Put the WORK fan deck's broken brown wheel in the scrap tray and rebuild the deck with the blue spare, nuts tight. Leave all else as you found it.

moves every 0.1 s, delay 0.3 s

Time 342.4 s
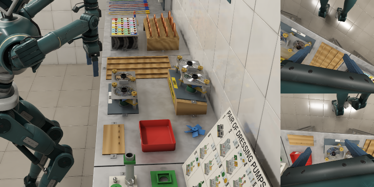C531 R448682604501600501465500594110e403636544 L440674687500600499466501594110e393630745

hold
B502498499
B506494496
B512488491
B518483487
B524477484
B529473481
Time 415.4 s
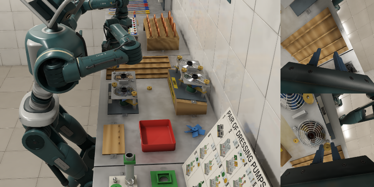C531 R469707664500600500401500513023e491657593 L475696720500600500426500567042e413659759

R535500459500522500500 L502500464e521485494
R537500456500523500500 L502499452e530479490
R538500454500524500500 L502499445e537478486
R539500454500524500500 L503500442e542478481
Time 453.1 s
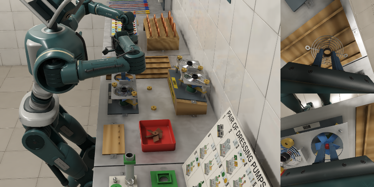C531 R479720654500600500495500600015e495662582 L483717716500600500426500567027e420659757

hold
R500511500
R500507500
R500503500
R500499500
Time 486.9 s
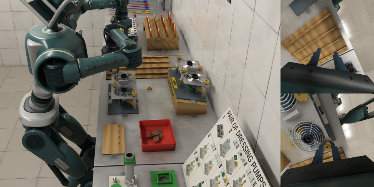C531 R467715665500600500400500509023e491662594 L475696721500600500426500567042e412659759

R500500500500550499500
R500500500501557499500
R500500500501558499500
R499501500501558499500
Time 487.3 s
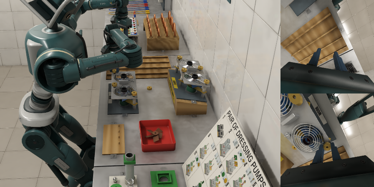C531 R467715665499600500409499543023e491661594 L475696721500600500426500567042e412659759

R499501500501559499500
R499501500501559499500
R499501500501558499500
R499501500501559499500
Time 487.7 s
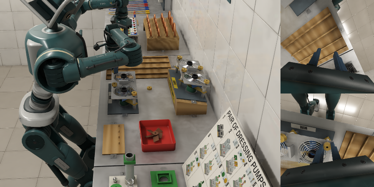C531 R468715665500600500475500597023e491659594 L475696721500600500426500567042e412659759

R499501500501559499500
R500501500501558499500
R500501501501558499500
R500501501501559498500
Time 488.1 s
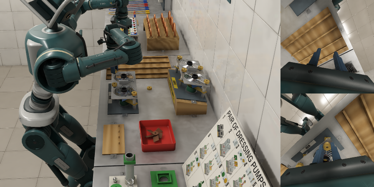C531 R467715665499600500568501573023e491657594 L475696721500600500426500567042e412659759

R500501501501559498500e498489500
R500501500501558498500
R500501500501559498500
R501501500501559498500
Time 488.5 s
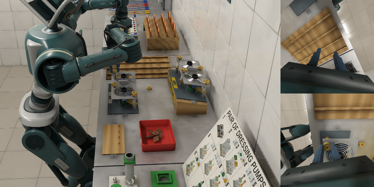C531 R467715665499600500600501493023e490654594 L475696720500600500426500567042e412659759

R501501500501560498500
R501501500500561499500
R501501500500561499500
R501501499500561499500
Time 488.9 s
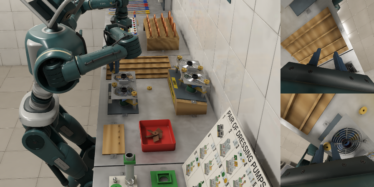C531 R467715665500600500568501427023e489650594 L475696721500600500426500567042e412659759

R500501499500556499500
R501501499500535499500
R501501499500514499500
hold
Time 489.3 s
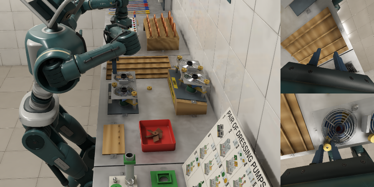C531 R467715665499600500486500401024e488646595 L475696721500600500426500567042e412659759

hold
R500501499499501500510
hold
R500500500
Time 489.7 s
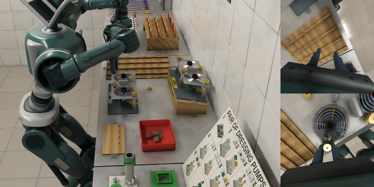C531 R467715665500600500466501406024e488645595 L475696721500600500426500567042e412659759

hold
R500498501
R500492500500497500500
R501485500500491500500
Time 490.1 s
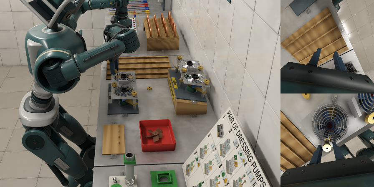C531 R467715665500600500465500406034e488645595 L475696721500600500426500567042e412659759

R504480500500477501500
R510481499500463501500
R522488496499452501500
R533496494499446501500
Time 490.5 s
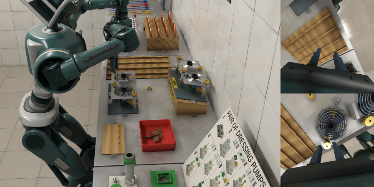C531 R469708665500600500490500401034e487644594 L475696721500600500426500567042e412659759

R538500494499445501500
R538500494500445501500
R536500494500445500500
R537500493499445500500
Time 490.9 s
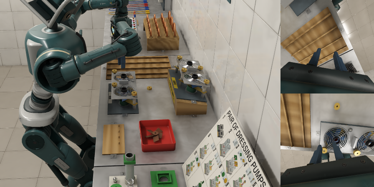C531 R483706662499600500564500423034e490648589 L475696721500600500426500567042e412659759

R536500493499446501500
R536501494499445501500
R532506495500444501500
R527511495500444501500
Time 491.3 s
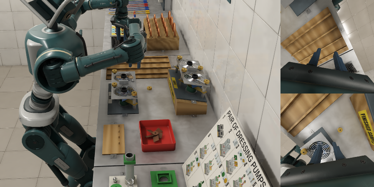C531 R499706659499600500600501495034e493653586 L475696721500600500426500567042e412659759

R521518496500443500500
R514525498499443500500
R507530499499445500500
R502531500500450501500
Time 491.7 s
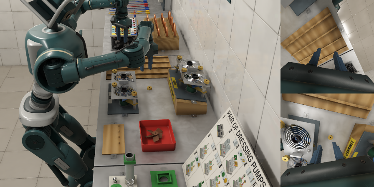C531 R510711658500600500577500563034e494659585 L475696721500600500426500567042e412659759

R500526500500460501500
R500519500500471500500
R500512500500482500500
R500507500500490500500
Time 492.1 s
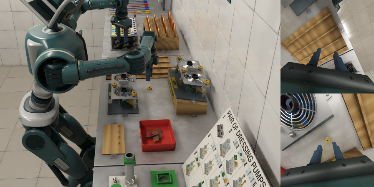C531 R511724657500600500515500599034e494666585 L475696721500600500426500567042e412659759

R500504500500495500500
R500502500500497500500
hold
R500500500
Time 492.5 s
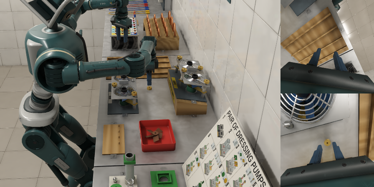C531 R511728657500600500495500600034e494668585 L475696721500600500426500567042e412659759

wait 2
R500508500
R500515500
R500517500
R500514501
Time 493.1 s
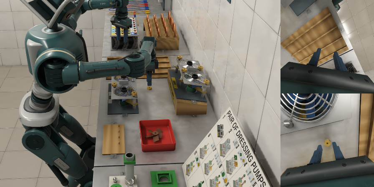C531 R512728657500600500495500600034e494669585 L475696721500600500426500567042e412659759

R500509500
R501504500
hold
hold
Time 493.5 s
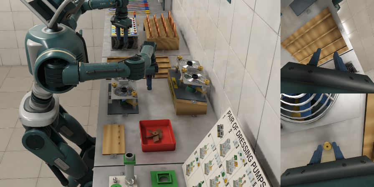C531 R511735657500600500495500600034e494672585 L475696721500600500426500567042e412659759

R500500500
hold
R500500500500500500466
hold
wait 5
